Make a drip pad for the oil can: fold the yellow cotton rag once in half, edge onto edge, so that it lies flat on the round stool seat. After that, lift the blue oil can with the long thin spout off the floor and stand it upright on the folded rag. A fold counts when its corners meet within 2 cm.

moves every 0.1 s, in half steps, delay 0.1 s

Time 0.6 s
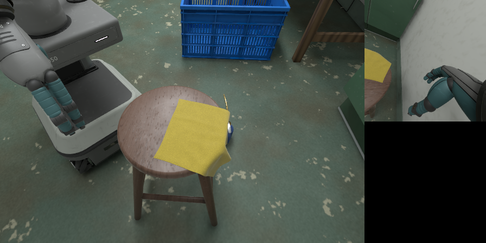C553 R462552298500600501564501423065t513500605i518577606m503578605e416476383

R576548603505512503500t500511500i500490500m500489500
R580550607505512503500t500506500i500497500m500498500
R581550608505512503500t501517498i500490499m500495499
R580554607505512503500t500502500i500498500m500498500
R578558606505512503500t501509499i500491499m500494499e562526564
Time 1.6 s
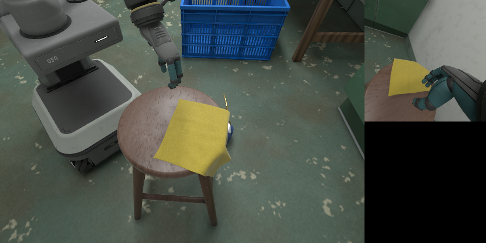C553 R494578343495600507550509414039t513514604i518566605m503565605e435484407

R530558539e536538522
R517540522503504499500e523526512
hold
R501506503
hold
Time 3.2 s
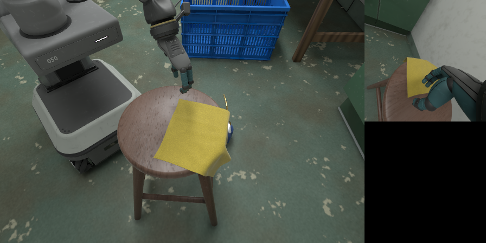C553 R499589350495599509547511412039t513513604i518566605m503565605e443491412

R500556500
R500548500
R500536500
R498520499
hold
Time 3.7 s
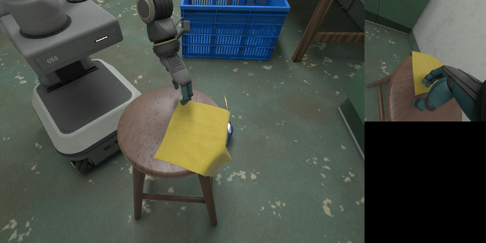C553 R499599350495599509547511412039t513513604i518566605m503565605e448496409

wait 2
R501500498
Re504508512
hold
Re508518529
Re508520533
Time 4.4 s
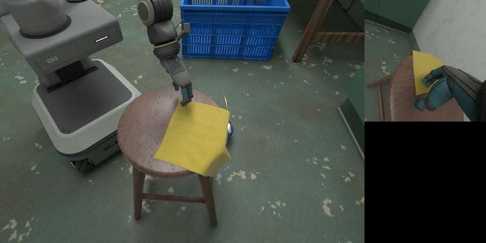C553 R499600350495599509547511412039t513513604i518566605m503565605e449498410

Re509528538
R500500500
R500504500e506516518
R498508499
R498510499
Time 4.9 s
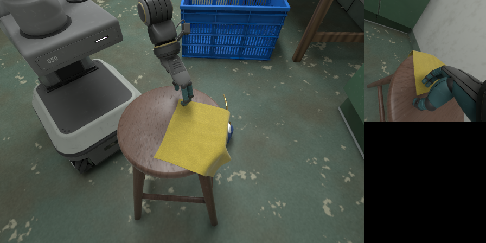C553 R500601350495599510547511412039t513513604i518566605m503565605e450502416

R498512499
R498510499
R499510497
R500510500
R500512500
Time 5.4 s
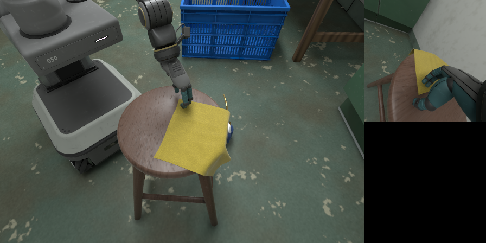C553 R499603350495599509547510412039t513513604i518566605m503565605e451503416

R500498500m500501501
Rm500502501
hold
R498500499
hold
hold
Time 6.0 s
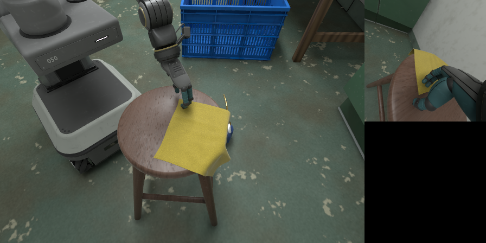C553 R499603350495599509547510412039t513513604i518566605m503565605e451503416

R487502525
R472504549
R463504569500498500500m500501500
R463504569497498501500i500499500
R469508558485500493500
R476512546473500486500
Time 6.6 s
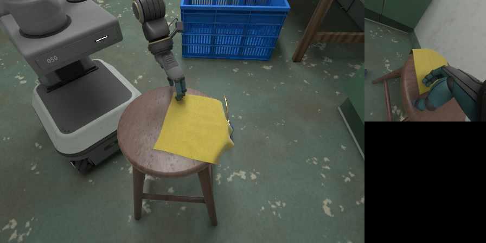C553 R494603359496600508547509412040t513513604i518566605m503567605e447500422

R480514537463500480500
R480516532460500480500m500499501
R481516531459500479500
R485516528459500479500m500497501e457600612
R486516527458500477500
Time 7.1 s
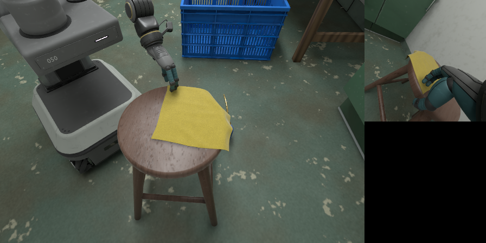C553 R490605367509598482547480414041t513513604i518566605m503569605e440507440

R488516523458500477500m500495500
R489516522458500477500m500494499
R490514517460500478500e496544514
R496498502460500478500m500495499e504544505
R504482490463500480500
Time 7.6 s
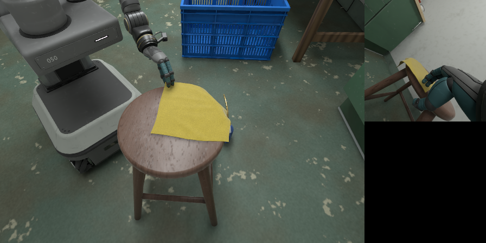C553 R488607371525584453540446426040t513513604i518566605m503567606e433524454

R507478485473500486500
Rm500501500
Rm500502500
hold
Rm500502500
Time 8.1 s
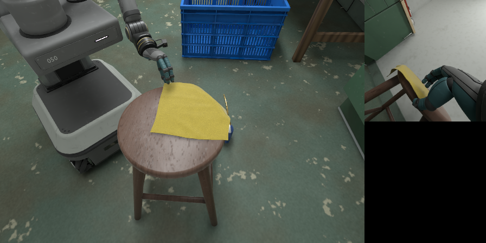C553 R489604369533572439534431437039t513513604i518565605m503564605e433529455

Rm500501500
hold
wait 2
Rt500502500i500497500m500497500
Rt500505500i500495500m500495500
hold
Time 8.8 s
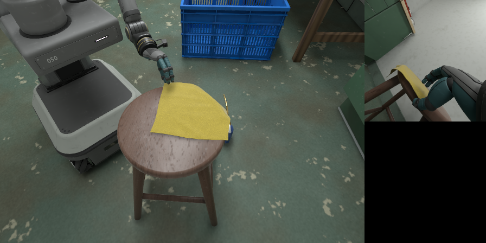C553 R489604369533572439534431437039t513513604i518565605m503565605e433529455

Ri500495500m500495500
Rt500503500i500495500m500495500
Rt500503500i500495500m500495500
Ri500495500m500495500
Rt500503500i500495500m500495500
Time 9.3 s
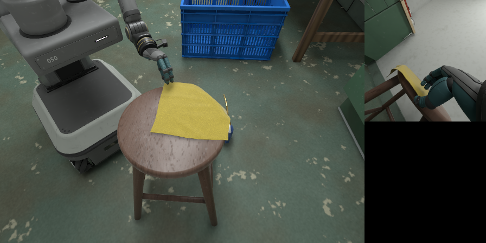C553 R489604369533572439534431437025t513519604i518557605m503557605e433529455

Rt499503500i500495500m500495500
Rt499503500i500495500m500495500
Rt500504500i500495500m500495500
Rt500504500i500495500m500495500
Rt500504500i500495500m500495500
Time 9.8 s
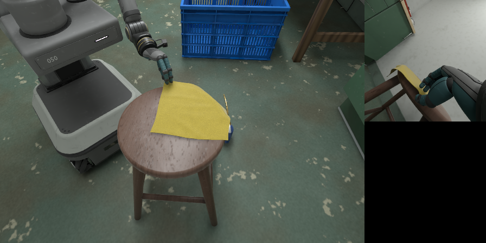C553 R489604369533572439534431437014t513523604i518550605m503550605e433529455

Rt500504500i500494500m500495500
Rt500504501i500494500m500495500
Rt500504500i500494499m500495500
Rt500505500i500494498m500494500
Rt500506500
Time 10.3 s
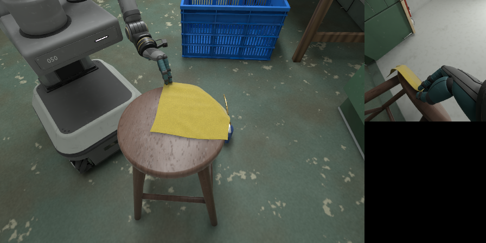C553 R489604369533572439534431437002t513528605i518542606m503543606e433529455

Rt500506500
Rt500507499m500498499
Ri499498499m500497498
Rt501512496i499494498m501495497
Rt501516494i499491496m501494497
Rt502517494i499490496m501493497
hold
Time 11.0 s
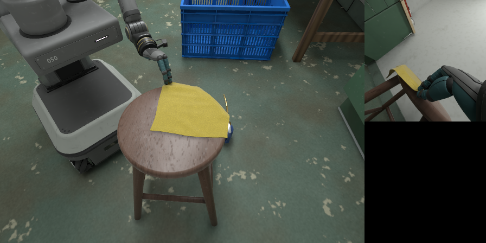C553 R489604369533572439534431437000t513531605i519541605m504540606e433529455

hold
Rt501518494i498490496
hold
hold
Ri496494497
hold
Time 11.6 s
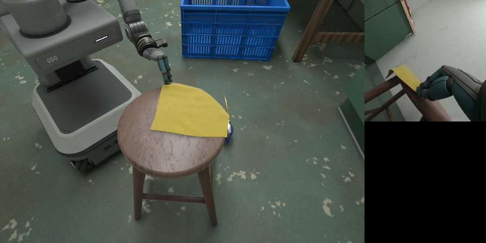C553 R489604369533572439534431437000t513534605i519535603m504540607e433529455

Ri497496498
hold
Ri497493497
hold
Rt502515494i499491496
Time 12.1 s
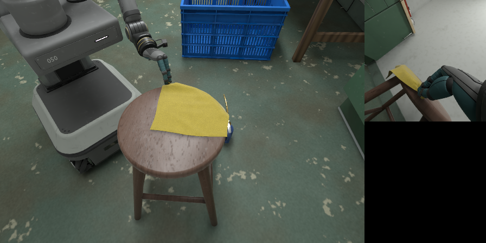C553 R489604369533572439534431437000t512535605i517539604m503540607e433529455

hold
hold
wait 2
R499496497
R500486496503498502500
R504474493510498504500
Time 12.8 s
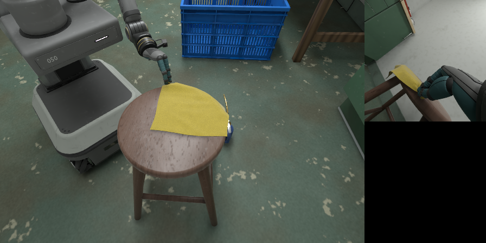C553 R489604369533572439534431437000t512534605i518538604m503540607e433529455

R516466482518496509500e507448485
R526464469528496515500e517438473
R533466454535496519500
R534472448540496522500
R537476443542498523500
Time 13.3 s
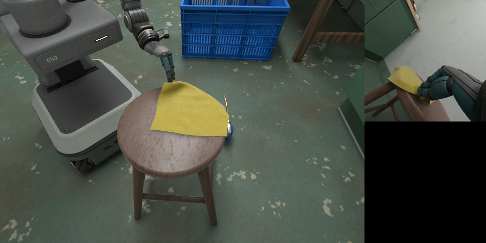C553 R493598365528583451541444428000t512534605i518538604m503540607e435519451

R538480441542498523500
R538482441540500522500
R536486445540502522500
R530490451541508521500
R524494454540512520500
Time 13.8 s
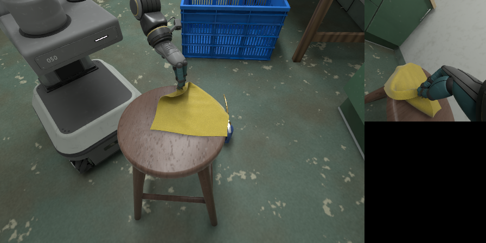C553 R500595355514596477548473417000t512535605i518538604m503540607e445503430

R516500451538518519500
R508504449538522519500
R496506441537526516500
R486508438535530512500
R475508438533532508500
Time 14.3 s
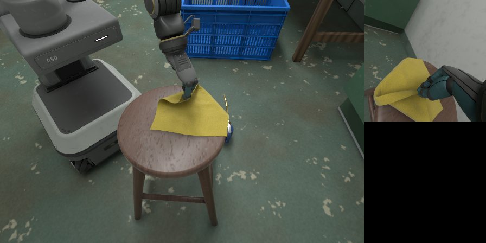C553 R503595343497600509537510408000t512535605i518538604m503540607e452506417

R470510442531534507500
R469508451527532505500
R473508460521526504500
R481504477511516502500e506514475
Rm501492495
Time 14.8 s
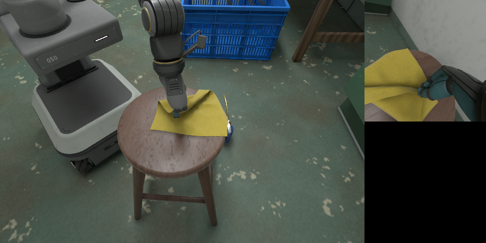C553 R498597332496595532513532406000t512535605i518538604m503540607e456510402

R498498499
R500498500500500500500
hold
Rm498492495
hold
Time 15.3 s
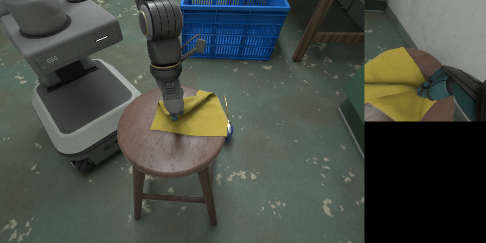C553 R497597331497594534510534406000t513534605i518538604m506541607e457511401

hold
hold
hold
hold
R501492517494494499500
R504484535488486497500
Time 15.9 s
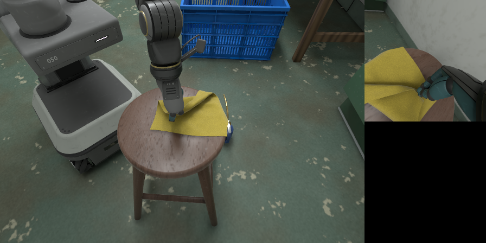C553 R497597331497594534510534406000t511535605i518537604m502541607e457511401

R504476559479478496500
R502474569473474495500
R500478580469472493500
R495486584467474492500
R490496585466476491500
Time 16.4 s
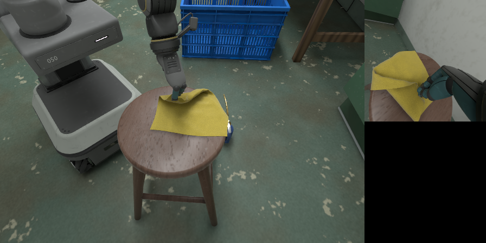C553 R497592344496599515528515405000t511535605i518537604m502541607e452504416

R484504584465478488500
R477514580466480486500
R473522575466482486500
R470532568466484486500
R468538560469488486500
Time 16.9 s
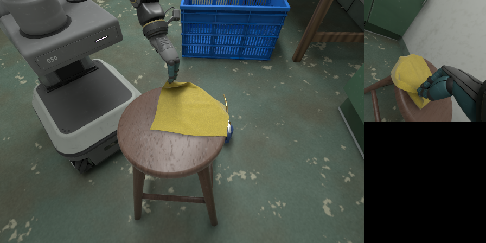C553 R493595362506599489543487410000t511535605i518537604m502541607e440503437

R470538545475490487500
R477532530483494490500
R488518516490496494500
hold
hold
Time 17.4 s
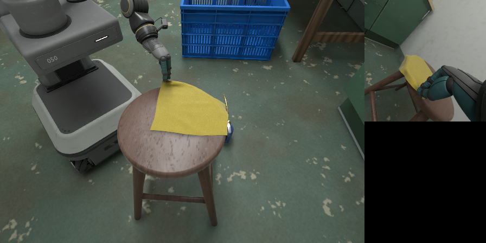C553 R489601369515595474546470417000t511535605i518537604m502541607e432515452

hold
hold
hold
hold
hold
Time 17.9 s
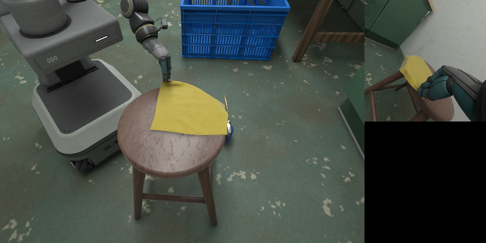C553 R489601370515595473546470417000t511535605i518537604m502541607e432516453

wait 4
Re503496495
Rt503512495i499496498m502494496e503492495
R498498499t502500499i500507502m501505499
R498496499t502485500i501522503m500518499
R500494500t502479500i501528502m501523499e497496501
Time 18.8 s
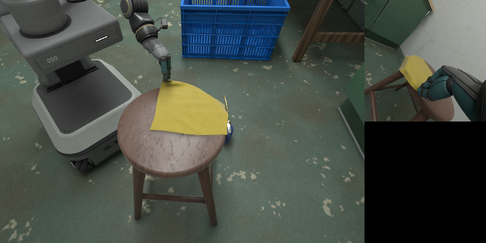C553 R489601370515595474546470417000t510535604i518538604m502542606e432515452

R500492500t502480500i500521500e496494500
R500490500t500489500i499512499e495494501
R498482499500498500500e493482496
R494470499499496502500t500499500e492460486
R490460489501488505500e502414447
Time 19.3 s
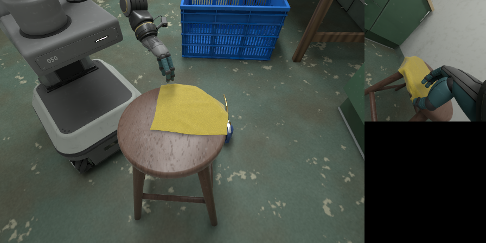C553 R489599370515595474547470417038t512514604i518564606m503565605e431513452

R492454471504476509500
R495454455504464512500
R498462442506452513500
R495472436507444516500
R492480432508438517500
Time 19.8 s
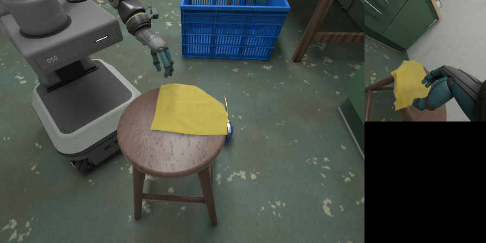C553 R487590364513597478564475427038t512514604i517565606m503565605e433489428

R491486431510436518500e471456344
R490492433508436517500
R490496433507438519500
R489500434507438519500
R488500432507440519500
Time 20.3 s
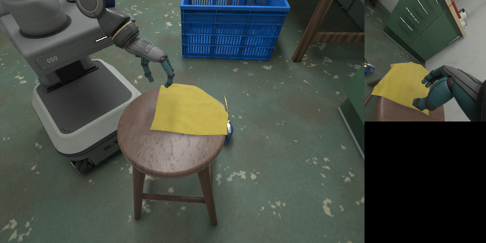C553 R485588350508599489593488464038t512514604i517565606m503565605e428479395

R485502432506438520500
R483504431506438520500
R485504437506442520500
R483504443507448519500
R488502455505456515500
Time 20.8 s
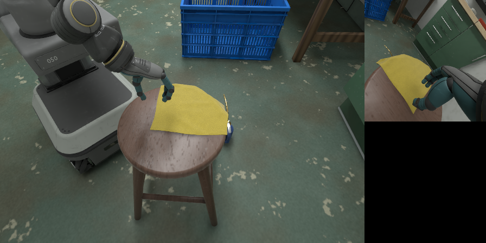C553 R483588336499600494600501505038t512514604i517565606m503565605e430484379

R491502464504464512500
R495502478502478508500
R497500489
hold
hold
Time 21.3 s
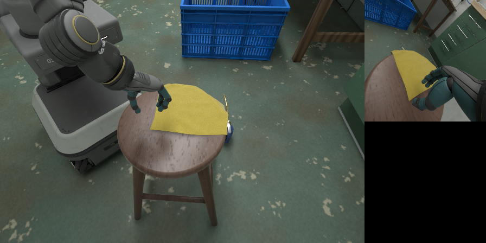C553 R481588328490599496594511533038t512514604i517565606m503565605e435491373

hold
hold
hold
R502500501
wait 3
R498516499500498500500
R498536499
